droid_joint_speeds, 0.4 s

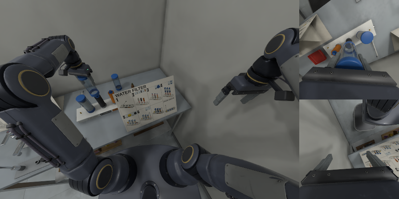R joints 34 -20 16 99 -14 94 -20, 259 -358 382, 0 0 -100, 0 100 0, 110. L joints -13 27 -29 70 -7 82 -25, 511 334 293, 0 0 -100, 24 97 0, 57. Torso joints 575. Base. Camera 45 -5 720, 59 -4 -80, -7 -100 0

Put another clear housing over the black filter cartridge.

[0.00, 0.00, 0.00, 0.00, 0.00, 0.00, 0.00, 0.00, 0.01, 0.02, 0.01, 0.05, 0.00, -0.06, 0.01, 0.53, 0.000, 0.000, 0.000, 0.000]
